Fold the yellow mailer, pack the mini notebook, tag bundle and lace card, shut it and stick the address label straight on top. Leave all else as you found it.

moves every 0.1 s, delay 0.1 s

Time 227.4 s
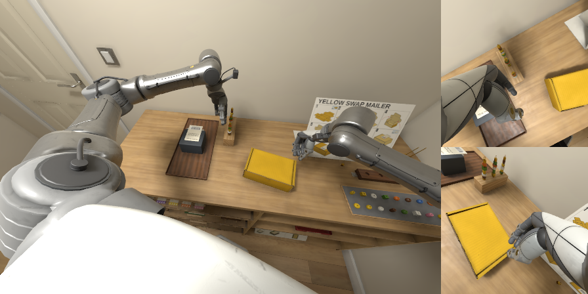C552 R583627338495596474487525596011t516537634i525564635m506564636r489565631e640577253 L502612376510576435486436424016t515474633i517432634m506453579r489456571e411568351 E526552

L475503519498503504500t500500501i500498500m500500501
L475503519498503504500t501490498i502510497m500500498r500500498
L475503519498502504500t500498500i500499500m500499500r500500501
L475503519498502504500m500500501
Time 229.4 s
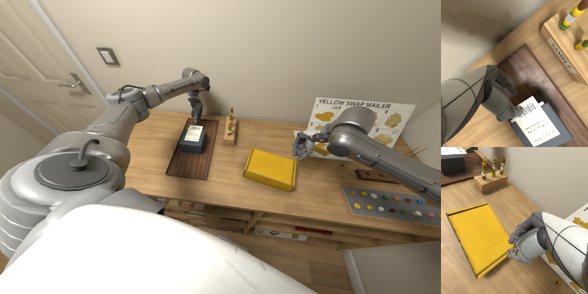C552 R583627338495596474487525596011t516537634i525564635m506564636r489565631e640577253 L468644408490567426491425434016t515472634i517427635m507453581r489456572e424577353 E526552

hold
hold
L501498498
L501497497
hold
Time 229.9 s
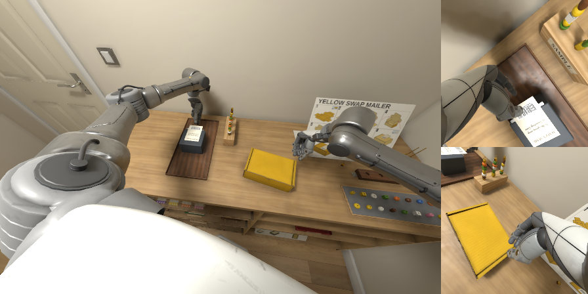C552 R583627338495596474487525596011t516537634i525564635m506564636r489565631e640577253 L468644408490567426491426434016t515472634i517427635m507453581r489456572e424576353 E526552

hold
hold
L499501490
L497502482e487500496
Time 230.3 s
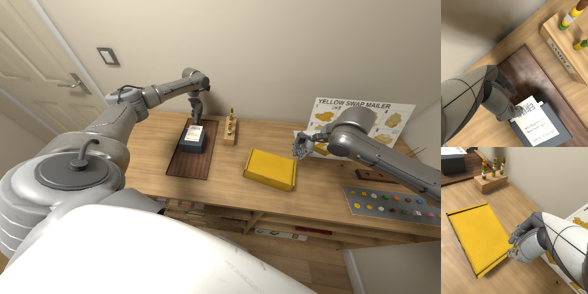C552 R583627338495596474487525596011t516537634i525564635m506564636r489565631e640577253 L468644407490567426491426434016t515472634i517427635m507453581r489456572e423576353 E526552

L496502480
L497501484500500500500
L499500491
hold
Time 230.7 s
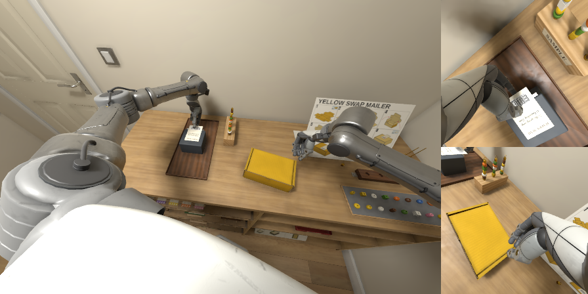C552 R583627338495596474487525596011t516537634i525564635m506564636r489565631e640577253 L467645401489567427491426434016t515472634i517427635m507453581r489456572e417576351 E526552

hold
Lt501496500i500502500
Lt501495500i500504500
Lt501495500
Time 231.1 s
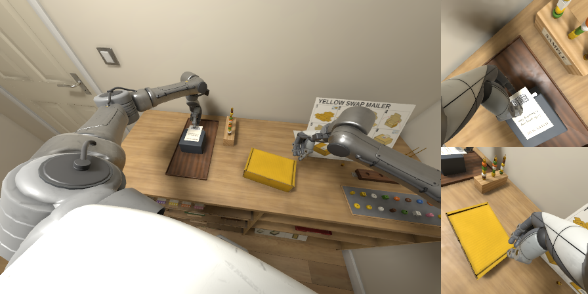C552 R583627338495596474487526596011t516537634i525564635m506564636r489565631e640577253 L467645401490567426491426434014t515470634i517428635m507453581r489456572e416577350 E526552

Lt501496500i500504500
Lt501496500i500504500
Li500504500
Lt501496500i500505500
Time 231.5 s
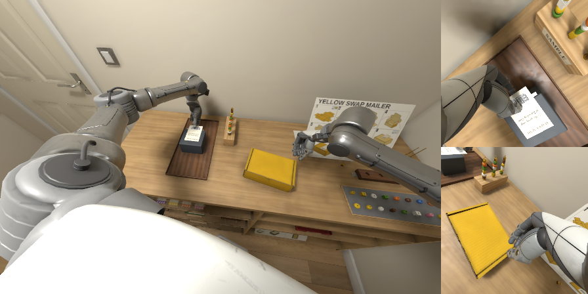C552 R583627338495596474487525596011t516537634i525564635m506564636r489565631e640577253 L467645401490567426491426434005t516464634i517434635m507453581r489456572e416577350 E526552

Li500505500
Lt500496500i500505500
Lt501497500i501505500
Lt501496500i501505500
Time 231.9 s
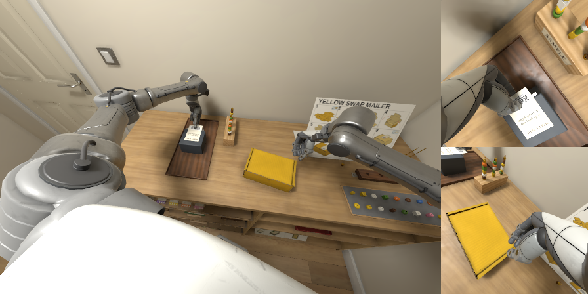C552 R583627338495596474487525596011t516537634i525564635m506564636r489565631e640577253 L467645401490567426491426434000t517460634i517440636m507453581r489456572e416577350 E526552

Lt501496500i501505500
Lt500499499i500503499
Lt501493498i501507497m500500498r500500498
Lt501487495i502511495m500500496r500500497
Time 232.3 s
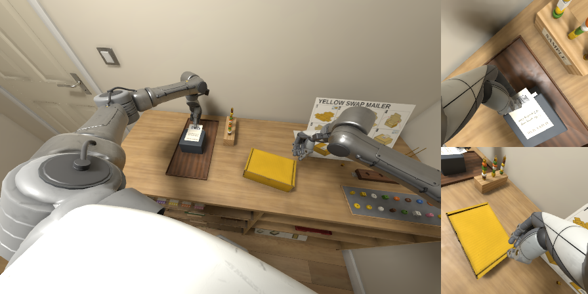C552 R583627338495596474487525596011t516537634i525564635m506564636r489565631e640577253 L467645401490567426491426434000t517460634i518443636m507453581r489456571e416576350 E526552

Lt501485495i502510496r500500497
Lt501485495i501510496m500500497r500500497
Lt501486495i501510496m500500497r500500497
Lt501486495m500500497r500500497
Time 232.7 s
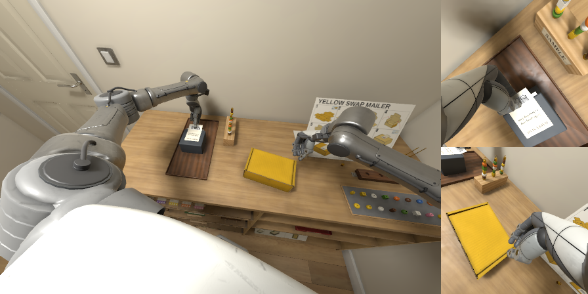C552 R583627338495596474487525596011t516537634i525564635m506564636r489565631e640577253 L467645401490567426491426434000t517458634i518445634m507453576r489456567e416577350 E526552

Lt501486495m500500497r500499497
Lt501486495m500500497r500499497
Lt501487495m500500497r500499497
Lt501486495m500500497r500499497
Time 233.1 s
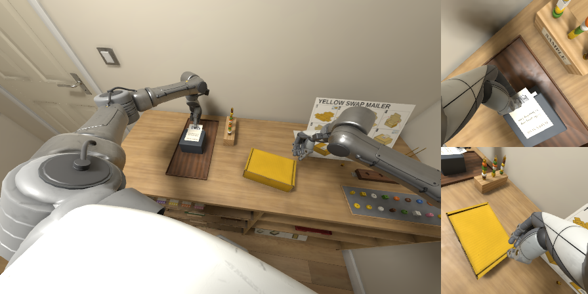C552 R583627338495596474487525596011t516537634i525564635m506564636r489565631e640577253 L467645401490567426491425434000t517458634i518445634m507453572r489455563e416576350 E526552

Lt501486495m500500497
Lt501486495m500499497r500499498
Lt501486495r500499499
L500493497t501486495m500499499
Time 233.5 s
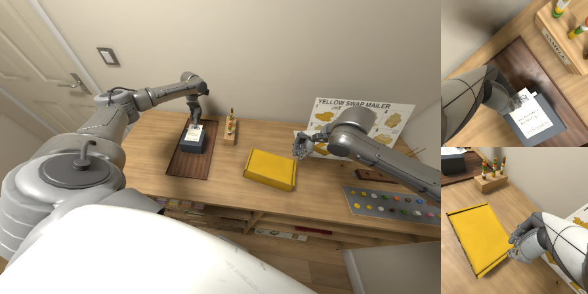C552 R583627338495596474487525596011t516537634i525564635m506564636r489565631e640577253 L467645401490567426491425434000t517458634i518445634m507452568r489454561e416576350 E526552

L500480494t501486495
L499471490t501486495
L499468486t501487495
L498469484t501487495
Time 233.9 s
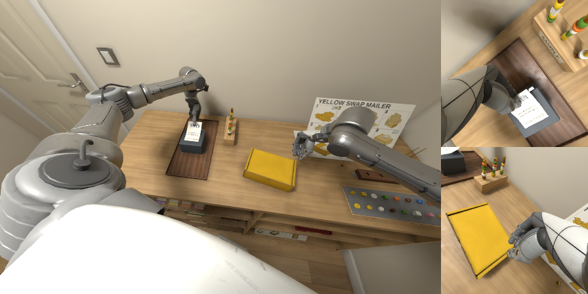C552 R583627338495596474487526596011t516537634i525564635m506564636r489565631e640577253 L466635397490567427491426433000t517457634i518445634m507451568r489454560e411572349 E526552

L498469484t501487495
L498470483t501487495
L498470483t501487495
L498477486t501487495
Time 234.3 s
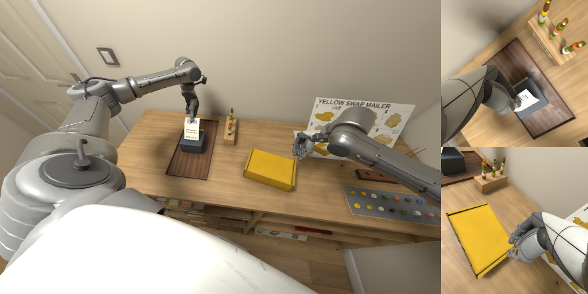C552 R583627338495596474487526596011t516537634i525564635m506564636r489565631e640577253 L465623391490567427491426433000t517457634i518445634m507451568r489454560e404566347 E526552

L500488493t501487495
L501496497t501487495
Lt501487495
Lt501487495
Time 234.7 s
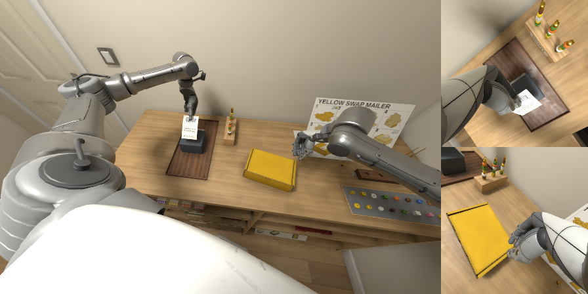C552 R583627338495596474487526596011t516537634i525564635m506564636r489565631e640577253 L465620389490567427491426434000t517457634i518445634m507451568r489454560e403564347 E526552

L504498496500505500500t501487495
L510497491501512500500t501487495
L515496487502517499500t501487495i502509497
L517495485502519499500t501487495
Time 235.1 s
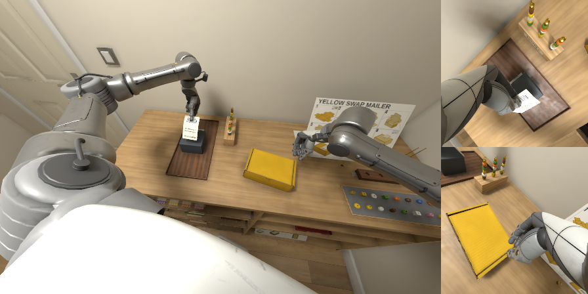C552 R583627338495596474487525596011t516537634i525564635m506564636r489565631e640577253 L468620386479568430481427435000t517457634i518445635m507451568r489454560e405565348 E526552

L517495485502519499500t501487495
L516496485502519499500t501487495i501510496
L516496485501519498500t501487495
L516496485501519498500t501487495
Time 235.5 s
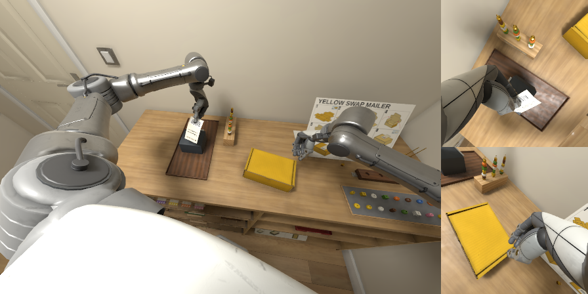C552 R583627338495596474487526596011t516537634i525564635m506564636r489565631e640577253 L474618381462570440461429441000t517457633i518445635m507451568r489454560e408565349 E526552

L516496485502519499500t501487495
L516496485502519499500t501487495
L517497484501518499500t501487495
L517497483501518499500t501487495e513500506
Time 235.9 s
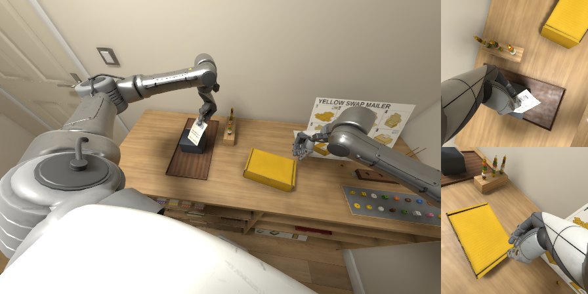C552 R583627338495596474487525596011t516537634i525564635m506564636r489565631e640577253 L481617376448572454445431453000t517457633i518445635m507451568r489454560e412566351 E526552

L517497483501519498500t501487495
L518497482501519497500t501487495
L518498482500518498500t501487495
L519498482500518498500t501487495
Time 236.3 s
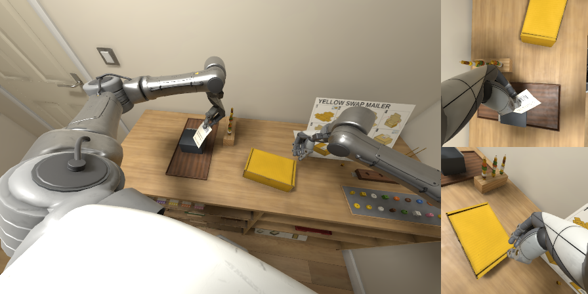C552 R583627338495596474487525596011t516537634i525564635m506564636r489565631e640577253 L487617370441574469434433466000t517457633i518445635m507451568r489454560e415566352 E526552

L519498482500519498500t501487495
L519498481500519498500t501487495
L519498481500519498500t501487495
L518498482501519497500t501487495
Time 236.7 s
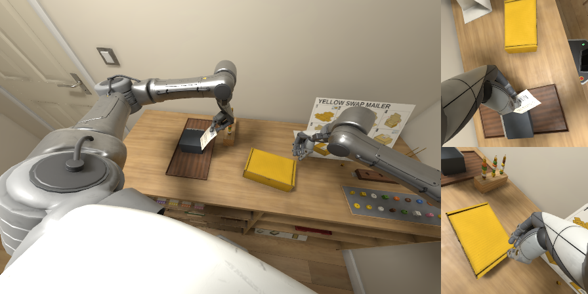C552 R583627338495596474487525596011t516537634i525564635m506564636r489565631e640577253 L496616363436576489425435489000t517457633i518445635m507451568r489454560e422569355 E526552

L518499483501519497500t501487495
L518499483500518498500t501487495
L519499483500518499500t501487495
L519499484500519500500t501487495e521493507
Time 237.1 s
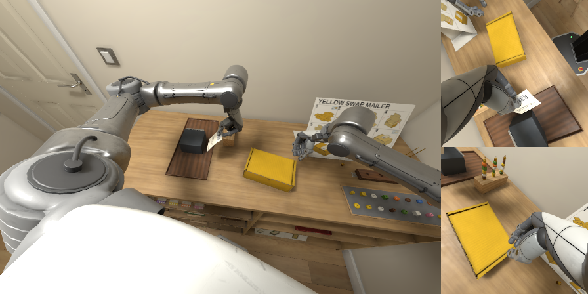C552 R583627338495596474487525596011t516537634i525564635m506564636r489565631e640577253 L504616357438578508423438510000t517457633i518445635m507451568r489454560e429570356 E526552

L519500484501519500500t501487495e522486508
L519500485501519501500t501487495
L519500485501519501500t501487495
L519500486501519501500t501487495
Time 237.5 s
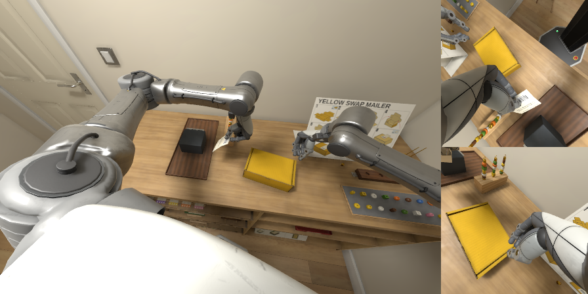C552 R583627338495596474487525596011t516537634i525564635m506564636r489565631e640577254 L512616352442577526429436530000t517457633i518445635m507451568r489454560e439567359 E526552

L520500486501518501500t501487495
L520501486501518502500t501487495
R500499500499497500500 L519501486501519502500t501487495e527495502
R500499502499492500500 L519501487501519501500t501487495e525486503
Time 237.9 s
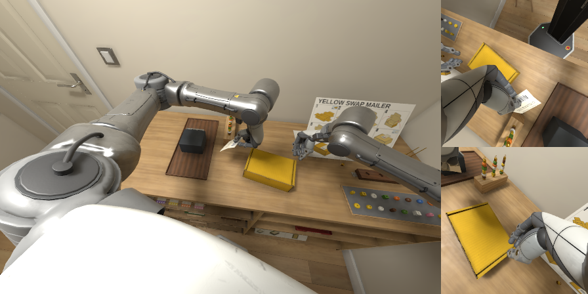C552 R583627338495596473487526596011t516537634i525564635m506564636r489565631e640577254 L520617347448575540440434545000t517457633i518445635m507451568r489454560e447567360 E526552

R500498503499488500500 L519501487501519501500t501487495e525488502
R501498503498486500500 L519501488501519502500t501487495
R501498503498486499500 L519501489501519501500t501487495
R501498504499487499500 L518502489503518501500t501487495
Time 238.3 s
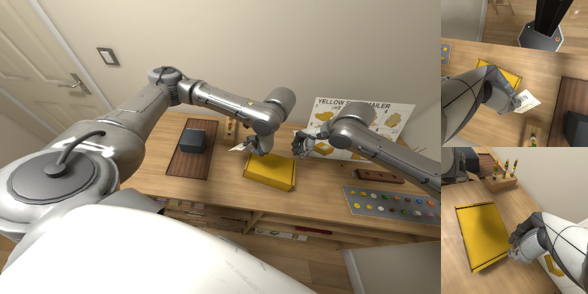C552 R584627340501595470468528590011t516537634i525564635m506564636r489565631e639573257 L530618343462573557459432560000t517457633i518445635m507451568r489454560e460563360 E526552

R500498503499490500500 L516502489504518501500t501487495
L516502490505518500500t501487495
R499499499500499500500 L516502491506518500500t501487495
L516503491506518500500t501487495
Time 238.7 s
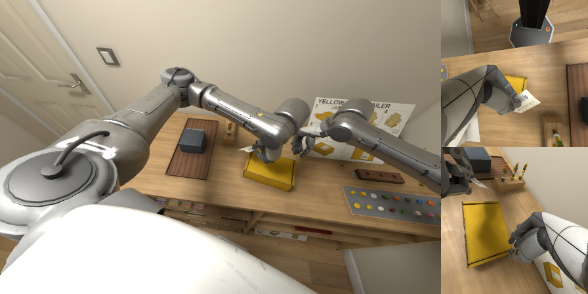C552 R584626341504595469460529587011t516537634i525564635m506564636r489565631e638572258 L538619339478568570476427564000t517457633i518445635m507451568r489454560e469563359 E526552

R499499499 L516503491506518500500t501487495
L515503492506518500500t501487495
L515503493506518501500t501487495
L516503493506519501500t501487495
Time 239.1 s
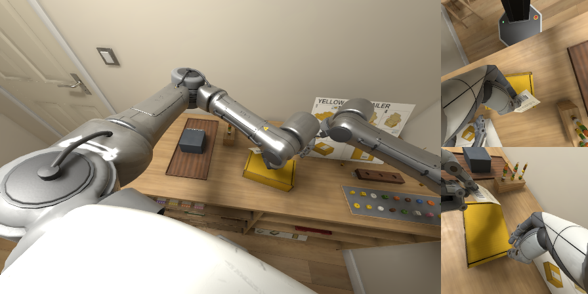C552 R584626341504595470460529587011t516537634i525564635m506564636r489565631e638572258 L546620337497561579494421561000t517457633i518445635m507451568r489454560e476563358 E526552

L516503493506519500500t501487495
L516503493506518500500t501487495
L515503494506518500500t501487495
L515503494505518500500t501487495
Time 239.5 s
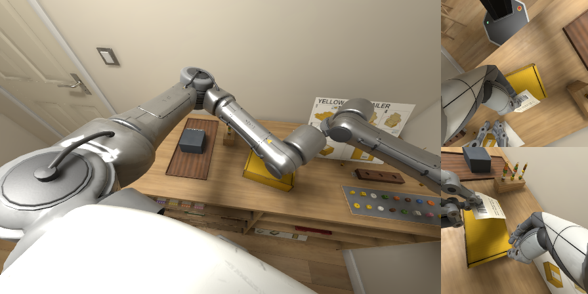C552 R584626341504595470460529587011t516537634i525564635m506564636r489565631e638572259 L554622334519554582510416553000t517457633i518445635m507451568r489454560e482562356 E526552

L515507494504515500500t501487495
L516514494503510500500t501487495
L513514495502505500500t501487495
L506507498501502500500t501487495
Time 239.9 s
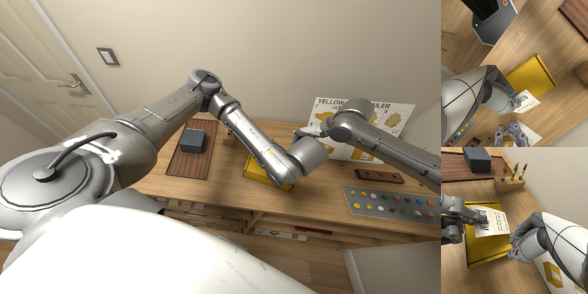C552 R584626341504595470460529587011t516537634i525564635m506564636r489565631e638572258 L562626332531550581519413546000t517457633i518445635m507451568r489454560e487564354 E526552

L500501499t501487495
Lt501487495
Lt501487495
Lt501487495
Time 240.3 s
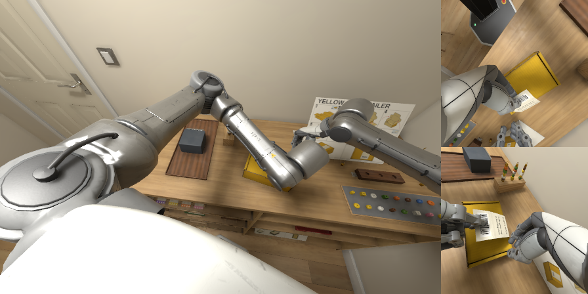C552 R584626341504595470460529587011t516537634i525564635m506564636r489565631e638572258 L562627332532550581519413546000t517457633i518445635m507451568r489454560e488564354 E526552

Lt501487495
L498500500t501487495
L497500501t501487495
R498499500 Lt501487495
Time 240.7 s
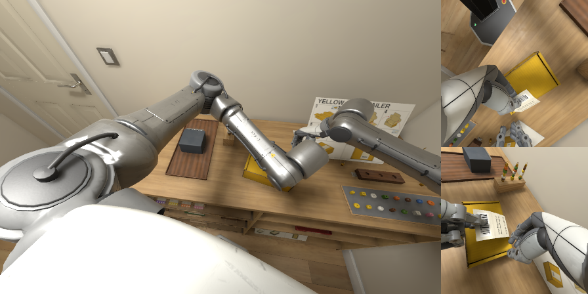C552 R584626341504595470460529587011t516537634i525564635m506564636r489565631e638572259 L561627332532550581519413546000t517457633i518445635m507451568r489454560e487564354 E526552

Lt501487495
L499499499t501487495
L499500499t501486495
L499505498t501486495
L499512497t501487495
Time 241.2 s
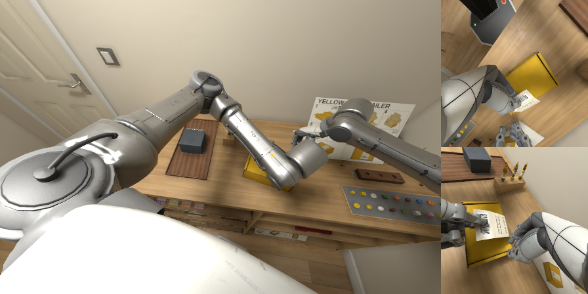C552 R584626341504595470460529587011t516537634i525564635m506564636r489565631e638573259 L561627332532550581519413546000t517456633i518445635m507451568r489454560e487565354 E526552

L498515496t501487495
L498515496500499500500t501487495
L498512497t501487495
L498509497t501487495
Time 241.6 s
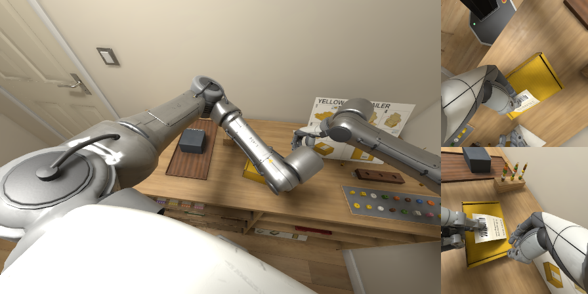C552 R584626341504595470460529587011t516537634i525564635m506564636r489565631e638573259 L561633331531550581519413546000t517456633i518445635m507451568r489454560e488569353 E526552

L497508495t501486495
L496509494t501486495
L496509494t500487495
L497509495t500487495
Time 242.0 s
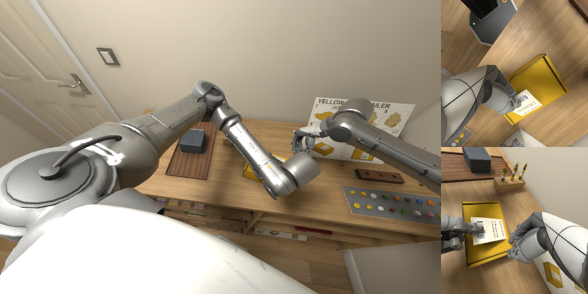C552 R584626341504595470460529587011t516537634i525564635m506564636r489565631e638573259 L561638329531550581519413546000t517456634i518445635m507451568r489454560e488572351 E526552

L497508496t500487495
R495501500 L498507497t500486495
R478509504 L498505498t500486495
R461520507 Lt500487495
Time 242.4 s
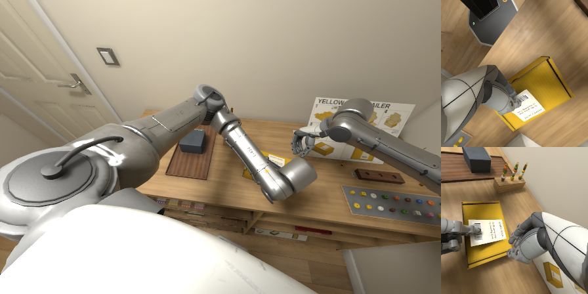C552 R584627341504595470460529587011t516537634i525564635m506564636r489565631e638573259 L560641328531550581519413546000t517456634i518445635m507451568r489454560e488574351 E526552

R458530508 L498501500t500487495
R465535505 L499500501t500487495
R479533501 L500500501t500486495
R491527499 L501500501t500486495
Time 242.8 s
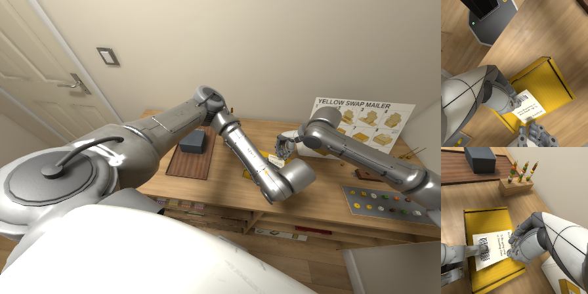C552 R568640344504595469460530587011t516537634i525564635m506564636r489565631e629584267 L560642328531550581518413547000t517456634i518445635m507451568r489454560e489575350 E526552

R498514499 Lt500486495
R499505498 Lt500487495
R499504495 Lt500487495
R498504493m501504502 L499499501t500487495
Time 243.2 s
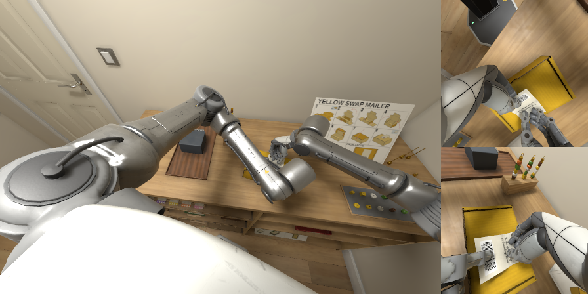C552 R567645345504595470460529587008t516537634i525563634m506561634r489564631e628586267 L561642329531550581518413546000t517456634i518445635m507451568r489454560e488575351 E526552

R497504491i500502502r500502501 L500499501t500487495
R497503490i500503502m501505502 Lt500490496i501508497
Rm500506502 Lt500497499i501503499
Ri501503501 L500499502t500501500i500499500
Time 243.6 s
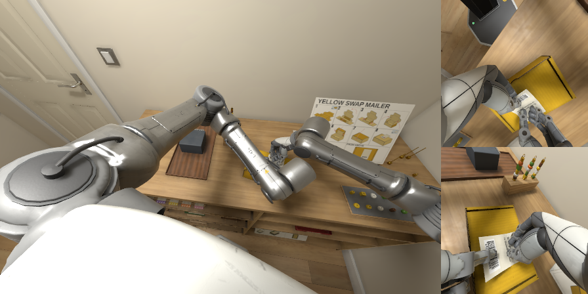C552 R566644343504596471460528587009t516537634i524563635m507563635r489565632e628587266 L561642329531550581519413547000t517456634i518444635m507451568r489454560e488575351 E526552

Ri501503501 L500498502
Ri501504501r499500500 L499496502i500499500
Ri501504501m501504502 L499495502t500500499i500499500
L500496502t500502500i500497500
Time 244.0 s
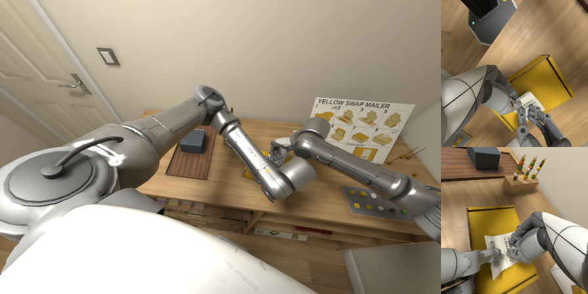C552 R566644342504596471460528587010t516537634i524563635m506564634r488565631e628587265 L561641330531550581519413547000t517459634i518442635m507451568r489454560e488574351 E526552

Ri501505501m501504503 L500497501t499507500i499492500m500501503r500501503
Rm500505503 Lt498509500i498490499m500502505r500502506
Ri501505501r501500500 Lt499506500i498491499m500501508r500503507
Lt500501500i499493499r500501507
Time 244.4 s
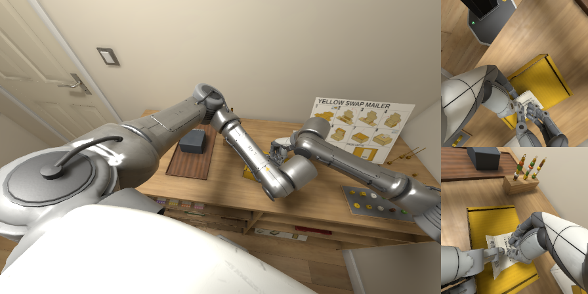C552 R566644342504595471460528587010t516537634i525563635m507563634r488565631e628587265 L561641330531550581519413547007t516466634i517434635m507453572r489456565e488573351 E526552

R499504497 Li499496500m500499504
L499499498i499498501m500500502r500500503
Ri501505502m500506504 L498499496i499500501m500500502
L498500496i499501501m500500502
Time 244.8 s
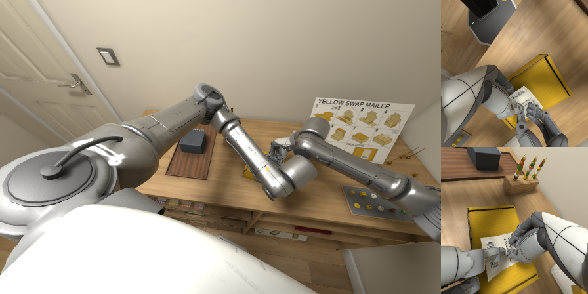C552 R566645342504595471460529587010t516537634i525563635m506563634r489565631e628587265 L561640330531550581519413546009t516466634i516428635m507453577r489456571e488574351 E526552

Ri502506502 L498500496i500503500m500500502
Rm501507504 L498499496i500504500m500500502
L498499496i500504500
Rm501508503 L498499495i500504500
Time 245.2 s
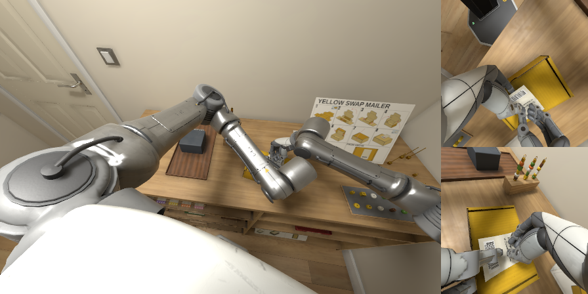C552 R565644342504595470460529587009t516537634i525563635m506562635r489565631e628587265 L560641329531550581518413546008t516466634i516430636m507453580r489457571e488574351 E526552

Ri501507501 L498499495
Rm500509503 L498499495i500503499
Rm500509504 L497499495
Ri500507502 L497499495
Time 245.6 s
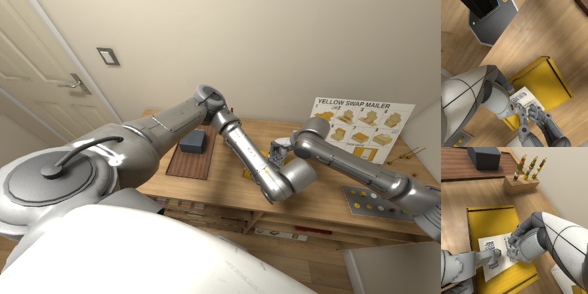C552 R565644342504595470460529587010t516537634i525564635m507563635r489564631e628587265 L560641328531550581518413546007t516466634i516432636m507453580r489457571e489574351 E526552

Rm500509504 L498499496i500499500
Rm501509504 L498500497
L498500498
Rm501510504 L498500498
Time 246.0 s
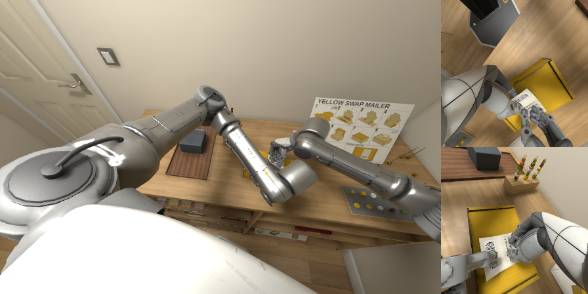C552 R565644342504595470460529587010t516537634i525565635m506563635r489565631e628587266 L560641326531550581518413546007t516466634i517433635m507453580r489457571e489575351 E526552

Ri500505502 L498499497
L498499497
L498500497
Rm501510504 L498500497
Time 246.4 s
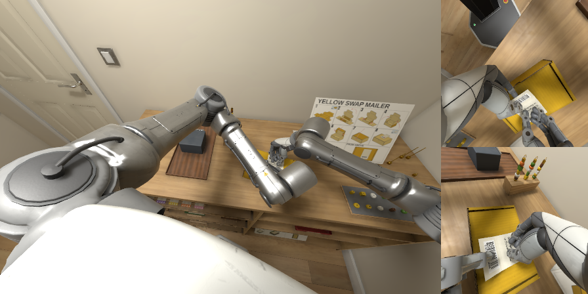C552 R565644342504595470460529587010t516537634i525564636m506563635r489565631e628587266 L559640325531550581518413546007t516466634i517433635m507453580r489457571e489575351 E526552

L498500496
L497499495
Rm501511504 L496499494
L496499493
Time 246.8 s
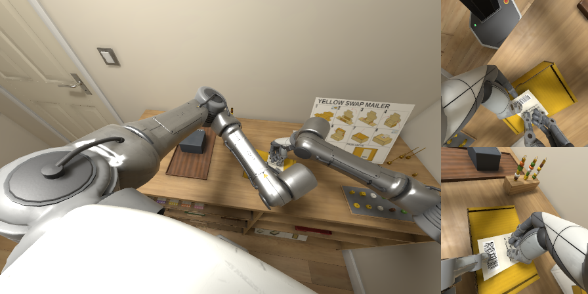C552 R565644342504595470460529587010t516537634i525564636m507563635r489565631e628587266 L558641323531550581518413546007t516466634i517433635m507453580r489457571e490576350 E526552

L497500493
Ri501505501 L498500495
hold
Rm500511504
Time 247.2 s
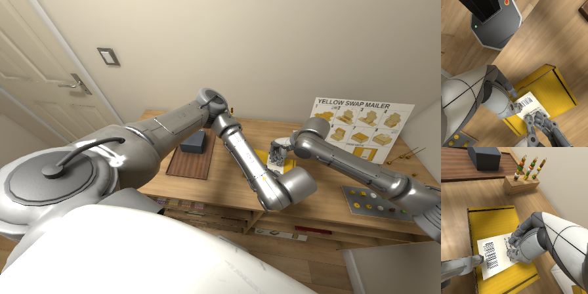C552 R565644342504595470460529587011t516537634i525564636m507564635r489565631e628587266 L557641321531550581519413546007t516466634i517433635m507453580r489457571e490576350 E526552

Ri501505501
L496499501499500499500
L480496505494498497500
Rm500512505 L463493510489495495500
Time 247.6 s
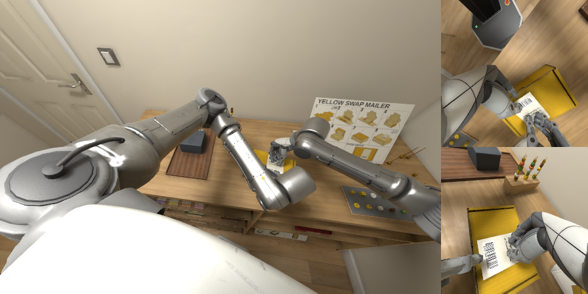C552 R565644342504595470460529587011t516537634i525565635m506564635r489565631e628587266 L556640321531551580518414548007t516466634i517433635m507453580r489457571e490576350 E526552

L457492515487494494500
L462493517486493494500
L475496517485493494500
L485498517484493493500
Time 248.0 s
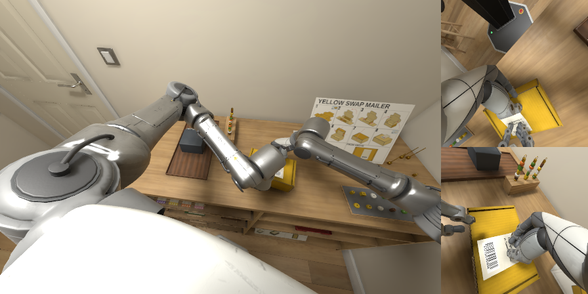C552 R566644342504595470460529587011t516537634i525564635m506564635r489565631e629587266 L540638328529565570504426567007t516466634i517433635m507453580r489457571e461574358 E526552

Ri501504502m501512505 L490498517484493493500
L490499518484493493500
L490499519484493493500
Rm501513505 L490500518484493493500
